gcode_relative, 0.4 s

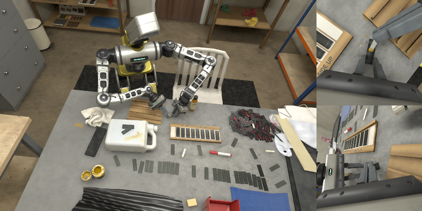R 411 121 751, 63 51 -58, 7 -79 -61, 1. L 410 183 715, 3 -34 -94, -100 -9 0, 23. Base. Camera 1096 -170 1848, -56 18 -81, 25 97 4

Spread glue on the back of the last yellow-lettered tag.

T1 G91 G1 X-2.2 Y26.7 Z-0.7 A0.0 B0.0 C0.0 S0.2
T2 G91 G1 X0.0 Y0.0 Z0.0 A0.0 B0.0 C0.0 S13.4
